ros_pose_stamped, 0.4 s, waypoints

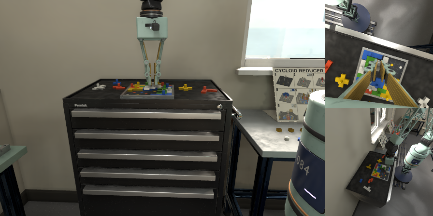R 538 -441 75, -1 5 -100, 99 15 0, 11. Base. Camera 454 425 232, 5 -95 -31, -100 -5 0
pose: {position: {x: 0.5375, y: -0.4406, z: 0.0748}, orientation: {x: -0.651, y: -0.759, z: -0.015, w: 0.019}}
gripper: {position: 0.0114}
base: {forward: 0.0000, left: 0.0000, turn_left: 0.000}

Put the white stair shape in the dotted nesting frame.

pose: {position: {x: 0.5377, y: -0.4403, z: 0.0571}, orientation: {x: -0.651, y: -0.759, z: -0.015, w: 0.019}}
gripper: {position: 0.0000}
